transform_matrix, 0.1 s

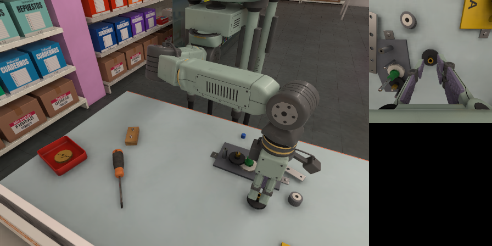R 643 415 64, 0 0 -100, 99 13 0, 30. Base. Camera 1002 440 520, -64 -45 -63, -57 82 0
matrix: -0.135 0.991 0.003 0.643 0.991 0.135 0.001 0.415 0.000 0.003 -1.000 0.064; gripper: 0.030
base: 0.000 0.000 0.000

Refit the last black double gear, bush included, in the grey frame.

matrix: -0.136 0.991 0.003 0.642 0.991 0.136 0.002 0.415 0.001 0.003 -1.000 0.050
